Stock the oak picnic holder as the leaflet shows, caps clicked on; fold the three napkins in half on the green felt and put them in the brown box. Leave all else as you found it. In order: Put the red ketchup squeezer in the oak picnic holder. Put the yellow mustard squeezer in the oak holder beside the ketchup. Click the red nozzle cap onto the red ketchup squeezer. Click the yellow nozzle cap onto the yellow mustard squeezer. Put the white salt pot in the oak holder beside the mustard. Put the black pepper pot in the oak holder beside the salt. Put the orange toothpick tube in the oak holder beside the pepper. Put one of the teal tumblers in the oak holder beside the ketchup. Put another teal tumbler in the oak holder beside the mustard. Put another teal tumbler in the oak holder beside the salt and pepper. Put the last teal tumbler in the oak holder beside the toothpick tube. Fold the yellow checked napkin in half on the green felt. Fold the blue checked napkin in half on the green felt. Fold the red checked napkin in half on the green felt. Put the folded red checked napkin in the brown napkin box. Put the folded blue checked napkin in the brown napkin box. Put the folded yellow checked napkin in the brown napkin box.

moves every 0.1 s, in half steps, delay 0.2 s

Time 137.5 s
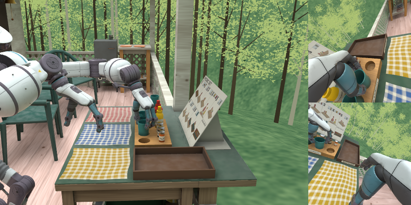C518 R434606510501600500597499475119t521486652i530630654m506630655e349584422 L490631575498600501425498566049t521477653i533409655m509408654e414587691

L500512500
L500508500
L500500500
hold
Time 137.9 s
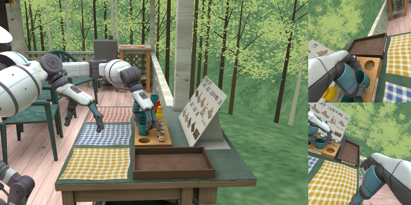C518 R434605510501600500597499475119t521486652i530630654m506630655e349584422 L490633575499600501425498566048t521477653i533409655m509408654e414588691

hold
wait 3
Lt500487498i500506499m500506499
Lt500496500i500502500m500502500
Lt500501500i500499500m500499500
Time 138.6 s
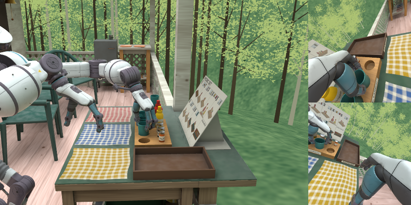C518 R434606510501600500597499475119t521486652i530630654m506630655e349584422 L490632575498600501425498566049t521477653i533409655m509408654e414588691

hold
Lt500501500i500499500
Li500499500m500499500
Lt500503500i499497500m500497500
Lt501506500i499493500m500493500
Lt501507500i500492500m500492500
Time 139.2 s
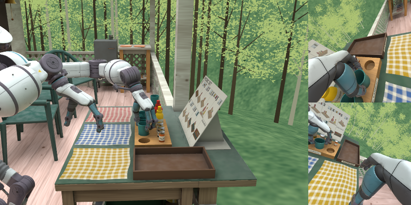C518 R434606510501600500597499475119t521486652i530630654m506630655e349584422 L490633575498600501425498566053t520480654i534406655m509406655e414588691

hold
Lt500502500
hold
hold
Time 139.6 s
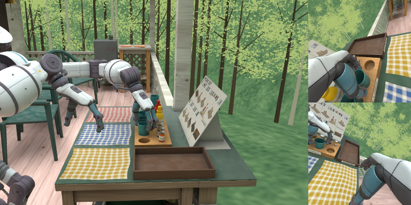C518 R434606510501600500597499475119t521486652i530630654m506630655e349584422 L490633575498600501425498566069t521487654i534398655m509398655e414588691

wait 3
L500494500t500503500i500496500m500497500
L500486500t500505500i500495500m500495500
L500474500
L500464500
L498450502
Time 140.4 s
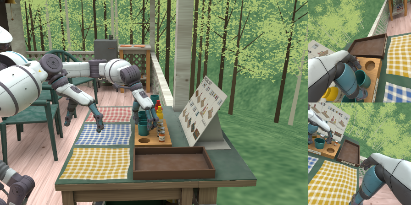C518 R434606510501600500597499475119t521486652i530630654m506630655e349584422 L490630575498600501425498566077t521491654i534394655m509393655e414587691

L497444509
L492452532e484478525
L486468559e468484548
L482480580500498498500e455492563
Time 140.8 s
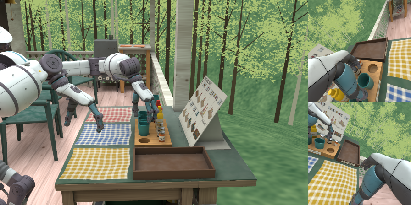C518 R434606510501600500597499475119t521486652i530630654m506630655e349584422 L489619578499600501425498566078t521491654i534393655m509393655e413583692

L479490587
L478494589
L479496587
L484494588498498500500
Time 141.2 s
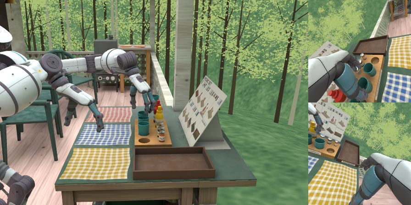C518 R434606510501600500597499475119t521486652i530630654m506630655e348584422 L484616596500600501425500566078t521491654i534393655m509393655e403583706

L486494590
L490498591e444494551
L498496590500496502500e449494544
L504496589e454496537
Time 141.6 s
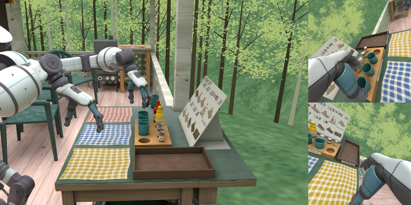C518 R434605510501600500597499475119t521486652i530630654m506630655e348584422 L481615615501600500424501565078t521491654i534393655m509393655e390583719

L508496590500496500500e453498535
L511496592500494500500e457498530
L511498592e458498528
L512500589502496500500
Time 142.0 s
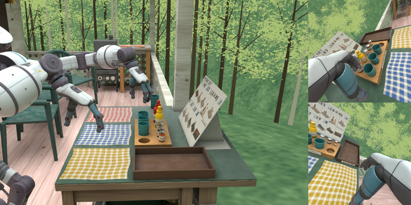C518 R434606510501600500597499475119t521486652i530630654m506630655e349585422 L483614635501600499422501562078t521491654i534393655m509393655e380582726

L516502589502496500500
L518504588500496502500
L522504587
L526502587500498500500
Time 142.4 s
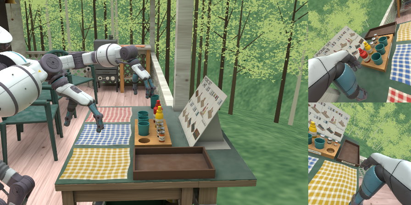C518 R434606510501600500597499475119t521486652i530630654m506630655e348584422 L486614654500600500420500560078t521491654i534393655m509393655e373582731

L528504586
L530506586502498500500
L530506584502496500500
L531506584e502496500
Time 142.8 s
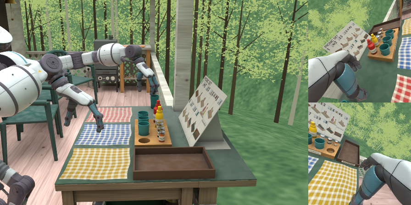C518 R434605510501600500597499475119t521486652i530630654m506630655e349584422 L492615673500600499419500559078t521491654i534393655m509393655e370583732

L532508586e506496497
L532506586500498500500e506496497
L529512582
L524528567502498500500
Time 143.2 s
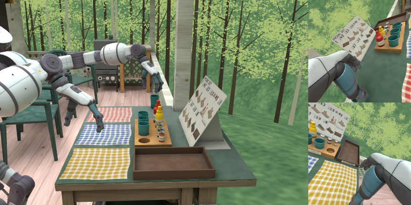C518 R434606510501600500597499475119t521486652i530630654m506630655e349585422 L498617691500600499418500558078t521491654i534393655m509393655e371582732

L519548547
L511558525
L503558508
L500550500
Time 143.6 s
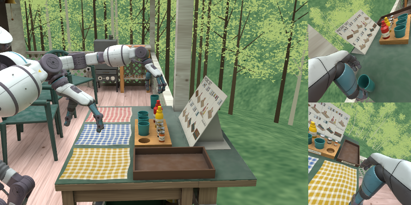C518 R434605510501600500597499475119t521486652i530630654m506630655e349585422 L502626702500600500418500557078t521491654i534393655m509393655e373584731

L498540500
L498526500
L500516500
L500506498
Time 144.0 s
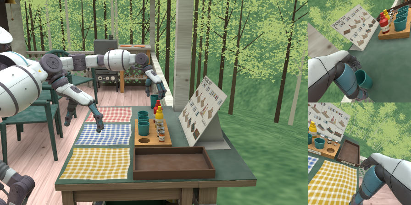C518 R434606510501600500597499475119t521486652i530630654m506630655e349585422 L502635703500600500418500557078t521491654i534393655m509393655e372586731

L500502498
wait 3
L500500498t500497500i500503500m500504500
L497500496t500493500i500506500m500507500
Lt500490500i500509500m500510500
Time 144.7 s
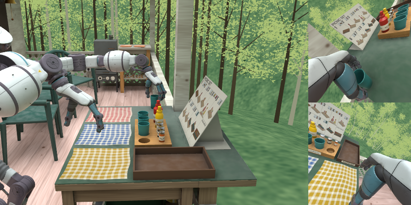C518 R434606510501600500597499475119t521486652i530630654m506630655e349585422 L502635702500600500418500557078t521491654i534393655m509393655e372586731

Lt500490500i500511500m500510500
Lt500490500i500511500m500511500
Lt500491500i500505500m500506500
Lt500502500i500504500m500501500
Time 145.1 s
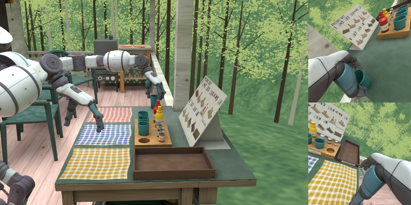C518 R434605510501600500597499475119t521486652i530630654m506630655e349585422 L502635702500600500418500557056t521481654i534405655m509404655e371586732

Lt500497499m500503499
Lt501490498i499505499m500506498
Lt501483497i499506498m500508497
hold
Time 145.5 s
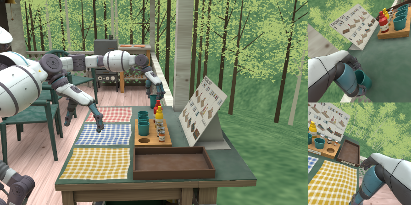C518 R434606510501600500597499475119t521486652i530630654m506630655e349585422 L502635702500600500418500557051t521480653i534409655m509407655e371586732

L500500500t501483497i500509499m499510498
hold
Li499509499
hold
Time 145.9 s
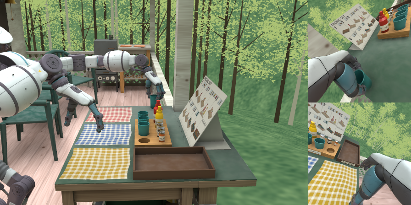C518 R434606510501600500597499475119t521486652i530630654m506630655e349585422 L502635702500600500418500557049t521478653i534409654m509408654e371586732

hold
L500492500
L500484500
L500474500
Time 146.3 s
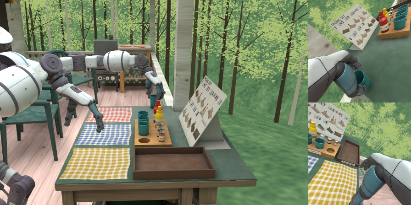C518 R434606510501600500597499475119t521486652i530630654m506630655e349585422 L502635702500600500418500557048t521478653i534410655m508408655e371586731

L500466500
L500454498
L498446490
L491444471
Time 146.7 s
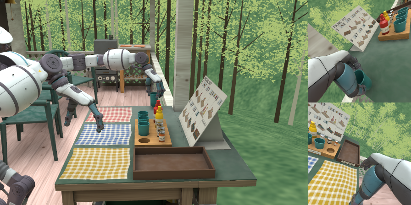C518 R434606510501600500597499475119t521486652i530630654m506630655e349585422 L502629702500600500418500557048t521478653i534410655m508408655e372585731

L483448450
L478462433e489484506
L473474420e491490504
L470480416e492498503
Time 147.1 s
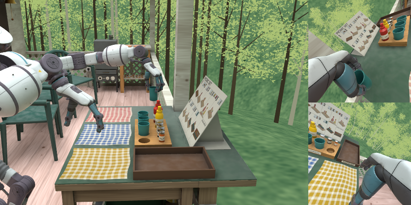C518 R434606510501600500597499475119t521486652i530630654m506630655e349585422 L499618694500600500418500557048t521478653i534410655m508408655e371583732

L469484416e494496503
L470482416
L470480414
L470482414498500500500
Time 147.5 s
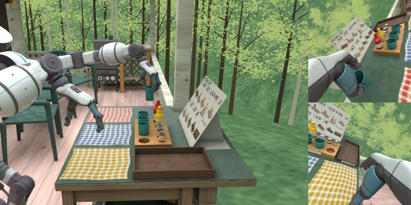C518 R434606510501600500597499475119t521486652i530630654m506630655e349584422 L493614676500600501418500557048t522478653i534410655m508408655e370582732

L472482416
L472482414
L472484414
L478484413
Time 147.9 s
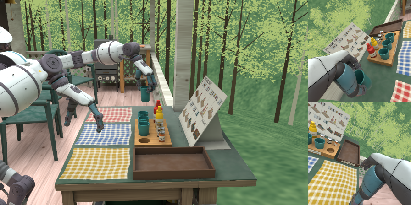C518 R434606510501600500597499475119t521486652i530630654m506630655e349584422 L487610658500600500418500557048t522478653i534410655m508408655e373582731

L482486412e533492480
L489490408e542488472
L495492407
L499496407500502500500
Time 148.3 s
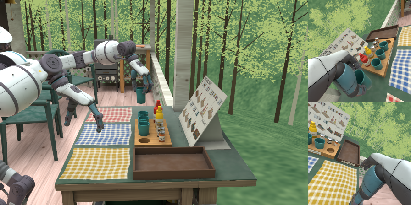C518 R434606510501600500597499475119t521486652i530630654m506630655e349584422 L482607639500600500418500557048t522478653i534410655m508408655e380580726

L504498408
L508498409
L510500409500502500500e554490452
L510500409t500483497m501509497
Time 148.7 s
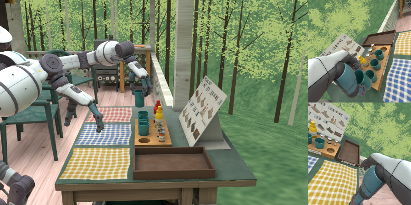C518 R434606510501600500597499475119t521486652i530630654m506630655e348584422 L482606619500600500418500557048t522478653i534410655m508408655e392580717

L510498409
L508502407
L510500409
L510500409500502498500e549488436
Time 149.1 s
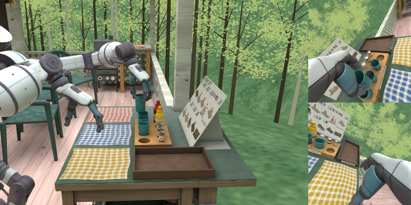C518 R434606510501600499597499475119t521486652i530630654m506630655e348584422 L485606599499600500419499558048t521478653i534410655m510408654e404579705

L510498409
L508498407500502500500
L508500409
L510500409e540492430
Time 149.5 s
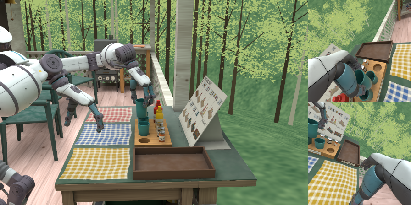C518 R434606510501600499597499475119t521486652i530630654m506630655e348584422 L487606579499600501419499559048t521478653i534410655m510408654e414578690

L511504413e536492430
L509522429500502498500e527504446
L507544450
L506558477
